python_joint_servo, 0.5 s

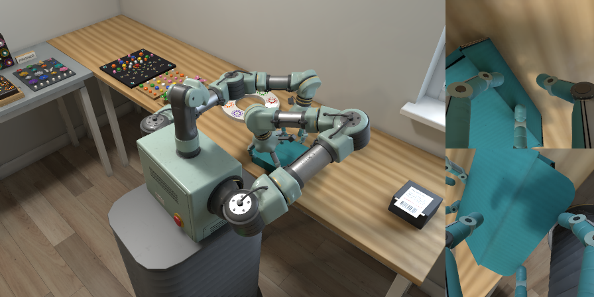R joints 110 12 -93 133 116 -105 -33, 372 7 124, 40 6 -92, -90 -15 -40, 112, tips 0 -63 146, 55 34 146, -54 35 146. L joints 91 13 -84 64 -128 125 18, 563 63 70, -17 -3 -98, 97 16 -18, 53, tips 0 35 146, 30 -16 147, -30 -16 146. Torso joints 246. Base. Camera -368 -667 1032, 46 59 -66, 78 -63 -3
right.servo_j([1.918, 0.201, -1.620, 2.325, 2.026, -1.833, -0.585])
right.gripper.move(0.112)
right.move_thumb(0.000, -0.063, 0.146)
right.move_index(0.055, 0.034, 0.146)
right.move_middle(-0.054, 0.035, 0.146)
left.servo_j([1.582, 0.219, -1.463, 1.117, -2.227, 2.189, 0.309])
left.gripper.move(0.053)
left.move_thumb(0.000, 0.035, 0.146)
left.move_index(0.030, -0.016, 0.147)
left.move_middle(-0.030, -0.016, 0.146)
torso.move(0.246)
base.move(0.000, 0.000, 0.000)

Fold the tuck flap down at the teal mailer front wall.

right.servo_j([1.872, 0.210, -1.638, 2.286, 1.975, -1.842, -0.624])
right.gripper.move(0.097)
right.move_thumb(0.000, -0.064, 0.146)
right.move_index(0.054, 0.029, 0.147)
right.move_middle(-0.055, 0.028, 0.147)
left.servo_j([1.581, 0.219, -1.463, 1.120, -2.226, 2.189, 0.312])
left.gripper.move(0.056)
left.move_thumb(0.000, 0.034, 0.147)
left.move_index(0.030, -0.019, 0.146)
left.move_middle(-0.031, -0.020, 0.147)
